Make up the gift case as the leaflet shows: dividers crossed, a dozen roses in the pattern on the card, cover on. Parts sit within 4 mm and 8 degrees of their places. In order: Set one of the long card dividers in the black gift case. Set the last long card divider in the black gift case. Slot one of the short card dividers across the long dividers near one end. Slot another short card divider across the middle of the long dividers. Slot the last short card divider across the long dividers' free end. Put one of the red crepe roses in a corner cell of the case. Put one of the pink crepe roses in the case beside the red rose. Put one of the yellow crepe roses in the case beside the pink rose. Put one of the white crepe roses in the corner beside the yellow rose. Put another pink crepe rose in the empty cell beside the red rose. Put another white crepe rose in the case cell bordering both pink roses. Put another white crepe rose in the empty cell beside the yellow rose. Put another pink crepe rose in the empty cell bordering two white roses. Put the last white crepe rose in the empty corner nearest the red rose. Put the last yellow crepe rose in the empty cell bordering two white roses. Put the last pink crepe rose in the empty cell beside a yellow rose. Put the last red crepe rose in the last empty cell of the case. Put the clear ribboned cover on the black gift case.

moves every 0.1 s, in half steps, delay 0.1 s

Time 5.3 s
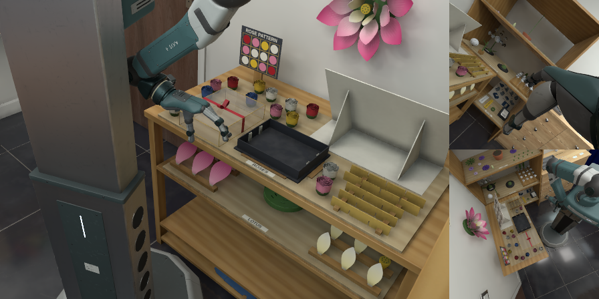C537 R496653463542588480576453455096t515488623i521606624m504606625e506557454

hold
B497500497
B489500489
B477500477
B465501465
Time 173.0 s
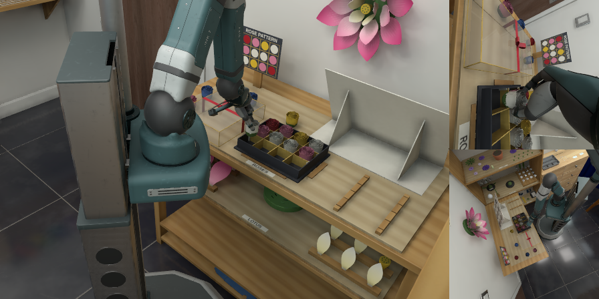C537 R529692540546589501499499600024t514520624i515573625m506544569e498558492

R501546498
R500526500
R500510500
hold
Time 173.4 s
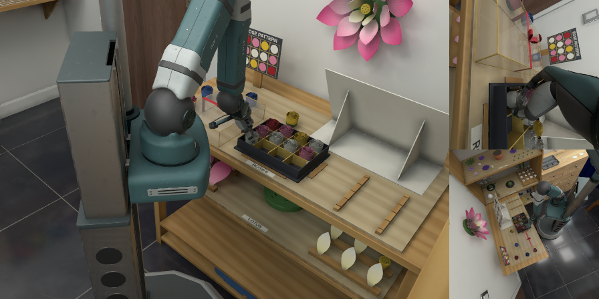C537 R530702540546589501499500600024t514520624i515573625m506544569e504566501

hold
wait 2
Rt500502500i500498500
Rt500499500i500501500
Rt500498500i500502500
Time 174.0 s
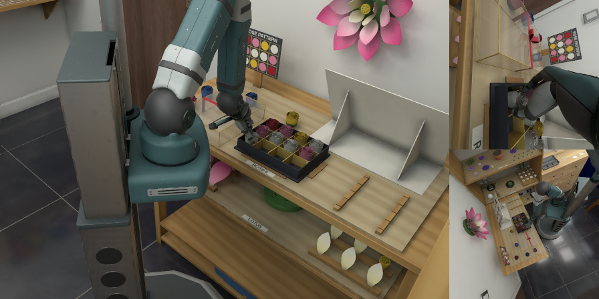C537 R530702540546589501499500600024t514520624i515573625m506544569e504566501

Rt500496500i500504500
Rt500496500i500504500
Rm500500501
Ri500502500m500500503
Rt501499500m500500504
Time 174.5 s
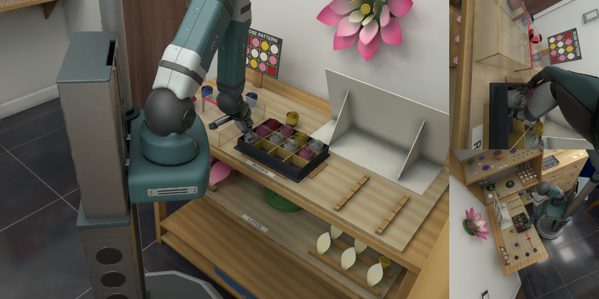C537 R530702540546589501499500600030t514516624i515578625m506544569e504566501

R500490500t501499500m500500504
R500470500
R500448500
R500426500m500500501
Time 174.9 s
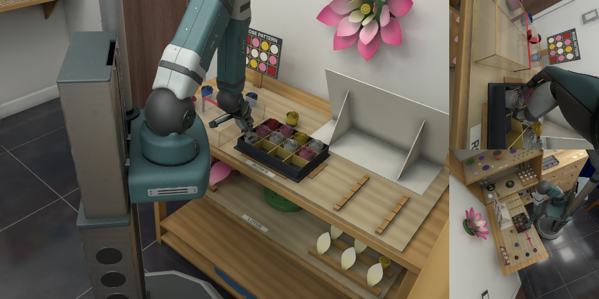C537 R530699540546589501499500600032t515515624i515579625m506544573e503564499

R500428500
R501446498
R500470500
R500488500
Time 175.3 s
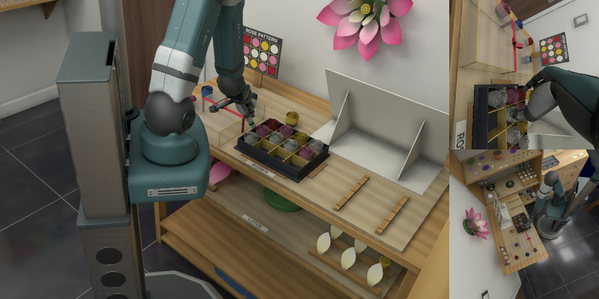C537 R530686540546589501499499600032t515515624i515579625m506544574e495554487

hold
hold
B499500500
B492500500
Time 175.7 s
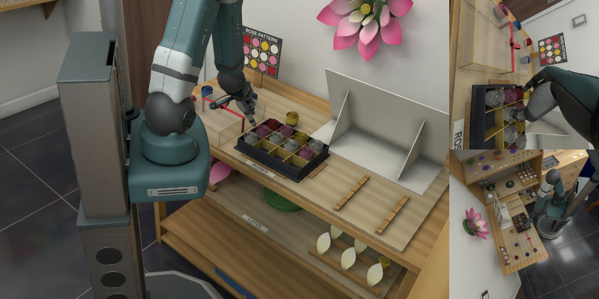C537 R530684540546589501499500600032t515515624i515579625m506544574e494553485

B482500500
R498498499 B477500500
B483500501
hold
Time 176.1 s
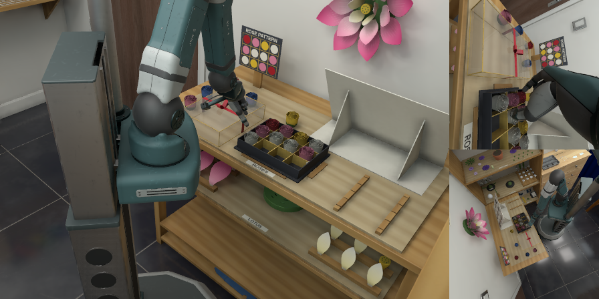C537 R523684539546589501499500600032t515515624i515579625m506544574e488553484

hold
hold
hold
R504500505502504504500t500498500i500502500
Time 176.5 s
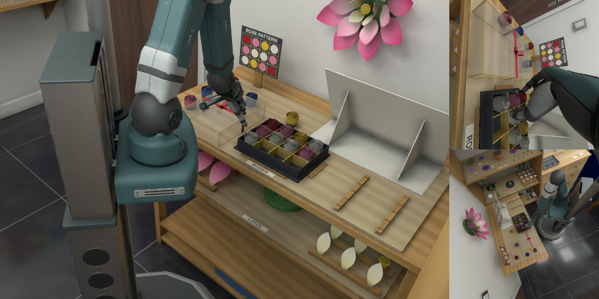C537 R522684539546589501499500600032t515515624i515579625m506544574e487553484

R514502511505510508500t500497500i500503500
R527502518507518511500
R534504525511526516500
R540504531514530520500
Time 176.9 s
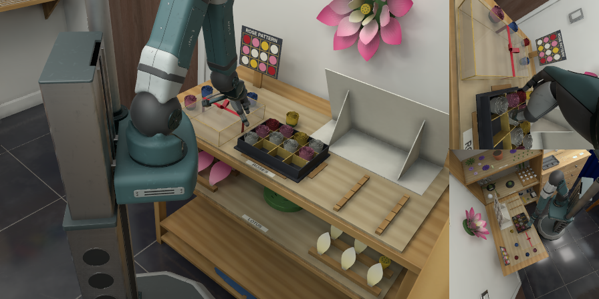C537 R525685541542591500506497600035t515512624i515581625m506544574e488554485

R542504532514532520500
R543504533516532521500
R542504532517530519500
R542506532515530518500
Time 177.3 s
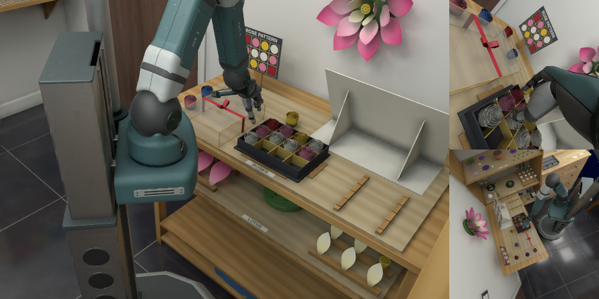C537 R533686548528596502530490595036t515512624i515582625m506544574e493557488

R543504530517530519500
R543506530517530519500
R544504531517530519500
R544506531517530519500
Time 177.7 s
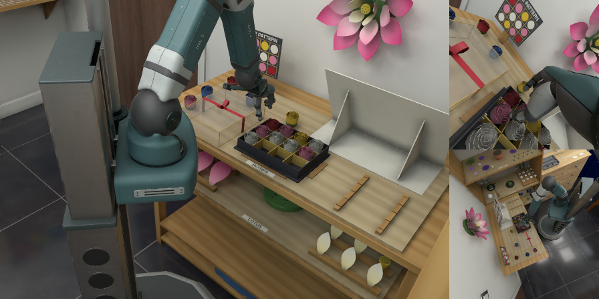C537 R542687555514599509554485583036t515512624i515582625m506544574e498561492

R543506530517530519500
R543506530518530520500
R544506531518530520500
R543506530518530520500
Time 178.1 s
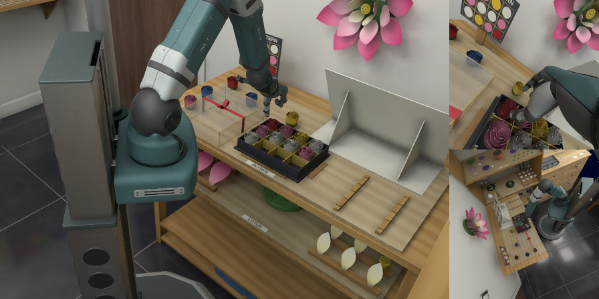C537 R550688562503598518570485569036t515512624i515582625m506544574e503565495

R543506530518528520500
R543506530519528518500
R544508531519528518500
R544508531518528520500
